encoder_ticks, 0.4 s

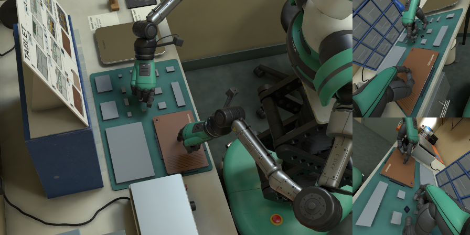R joints 67 45 -76 87 98 -53 -51, 511 -116 19, 0 1 -100, 18 98 0, 27, tips 16 18 107, 16 76 108, 7 44 74, -10 40 66, -22 39 60. L joints 53 54 -73 127 36 -68 48, 393 96 32, -12 5 -99, -89 43 13, 0, tips 32 -78 95, 29 -110 121, 5 -41 64, -10 -38 59, -22 -37 55. Torso joints 229. Base. Camera 604 914 1370, -10 -57 -82, -99 15 1
2806,2566,1179,3033,3161,1447,1462,27,16,18,107,16,76,108,7,44,74,-10,40,66,-22,39,60,2648,2665,1216,3498,2454,1276,2600,0,32,-78,95,29,-110,121,5,-41,64,-10,-38,59,-22,-37,55,229,0,0,2048

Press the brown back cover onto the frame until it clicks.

2806,2564,1179,3029,3162,1446,1461,27,16,18,107,16,75,108,7,44,74,-10,40,67,-21,39,60,2640,2660,1210,3485,2446,1282,2598,0,32,-78,95,29,-109,121,5,-41,64,-10,-37,59,-21,-37,55,228,0,0,2048
